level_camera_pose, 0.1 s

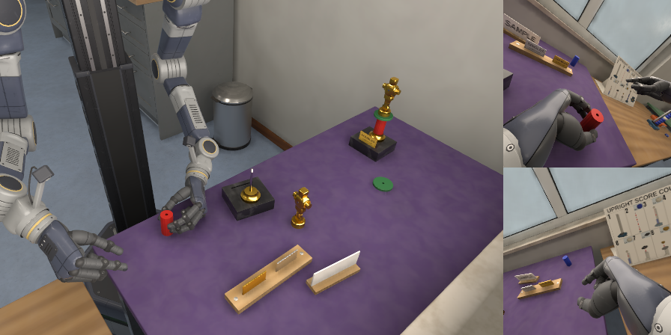R -227 633 456, 78 57 26, 31 0 -95, 15, tips 14 24 124, 19 65 129, 6 43 72, -10 41 63, -22 39 57. L -169 738 647, -69 29 -67, -70 1 72, 27, tips 15 -24 124, 24 -66 125, 7 -67 125, -10 -42 56, -22 -42 50. Base. Camera 774, 3 65 76, 100 -5 0
R443658364578557526531500405015t500500500i500500500m500500500r500500500l500500500 L458684412431529433430501572027t500500500i500500500m500500500r500500500l500500500 B500500500

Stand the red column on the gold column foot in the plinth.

R443658364578557526531500405036t500486499i498517498m500500503r500500501l500500501 L458685412431528433430501572035t500504500i500494500m500495500r499501501
